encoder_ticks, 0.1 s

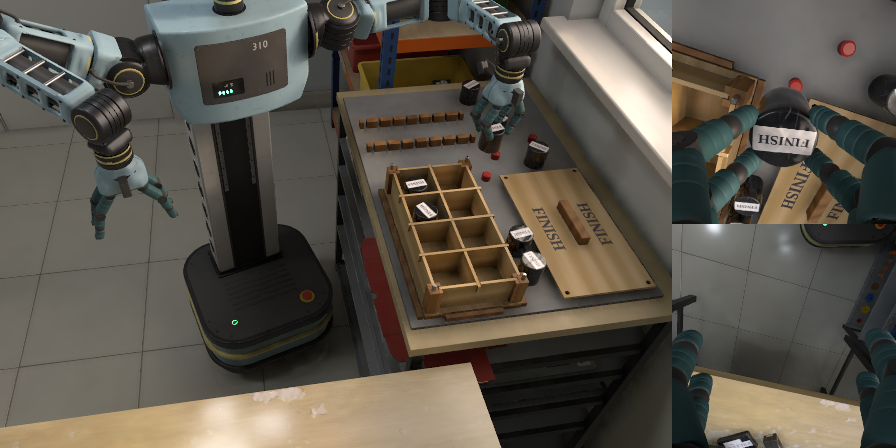R joints -4 122 13 126 -60 78 127, 364 -303 207, 0 0 -100, 0 100 0, 112, tips 19 -66 131, 19 66 131, -19 66 131, -19 -66 131. L joints 66 94 -56 103 -86 100 102, 379 491 174, -1 0 -100, -4 100 0, 34, tips 19 25 131, 19 -25 131, -19 -25 131, -19 24 131. Torso joints 642. Base. Camera 1195 -300 980, -62 30 -72, 42 91 2
2002,3432,2193,3479,1369,2935,3495,112,19,-66,131,19,66,131,-19,66,131,-19,-66,131,2802,3122,1409,3220,1068,3184,3209,34,19,25,131,19,-25,131,-19,-25,131,-19,24,131,642,0,0,2048

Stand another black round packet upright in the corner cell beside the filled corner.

2003,3431,2192,3479,1369,2935,3495,112,19,-66,131,19,66,131,-19,66,131,-19,-66,131,2806,3033,1430,3285,1059,3209,3221,19,18,14,128,19,-9,126,-19,-8,126,-19,9,127,642,0,0,2048
